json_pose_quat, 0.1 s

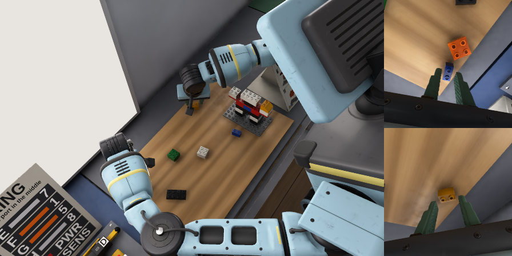R 655 -44 770, 21 -23 -95, 75 66 0, 41. L 627 332 767, -1 0 -100, -33 94 0, 26. Base. Camera 154 535 1741, 37 -41 -83, -79 -61 -6
{"right": {"position": [0.655, -0.044, 0.770], "rotation": [0.143, 0.407, 0.900, -0.064], "gripper": 0.041}, "left": {"position": [0.627, 0.332, 0.767], "rotation": [0.003, 0.166, -0.986, -0.001], "gripper": 0.026}, "base": [0.000, 0.000, 0.000]}

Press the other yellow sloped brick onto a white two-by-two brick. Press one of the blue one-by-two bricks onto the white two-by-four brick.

{"right": {"position": [0.655, -0.044, 0.759]}, "left": {"position": [0.627, 0.332, 0.756]}}
